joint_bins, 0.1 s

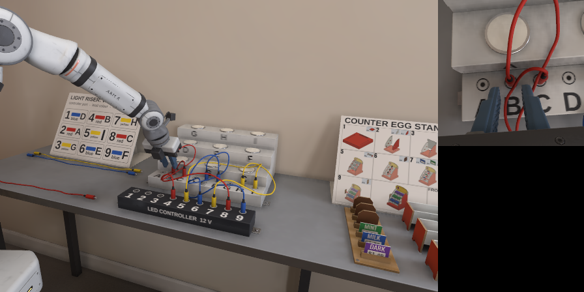R joints -47 23 102 27 27 -44, 452 488 86, 18 50 -85, 94 -34 0, 25. Torso joints 314. Base. Camera 584 -418 427, 4 96 -29, 100 -3 3

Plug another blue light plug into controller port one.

128 123 122 120 139 136 57 128 128 128 128
